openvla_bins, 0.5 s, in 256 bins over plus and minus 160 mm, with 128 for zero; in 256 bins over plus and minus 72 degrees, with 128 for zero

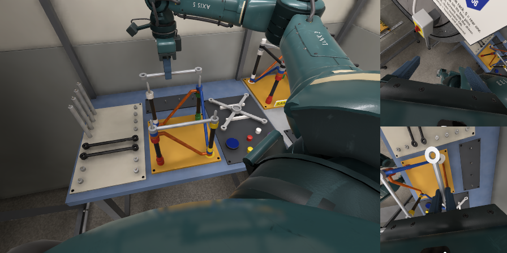R -72 -171 575, -1 67 74, -21 -73 66, 10. L -292 199 -132, -35 26 90, 68 -60 43, 110. Base. Head -42 48. Camera 559, 0 -67 -74

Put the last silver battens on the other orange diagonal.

132 126 133 128 128 128 0 128 128 128 128 128 128 255 128 128 128 128 128
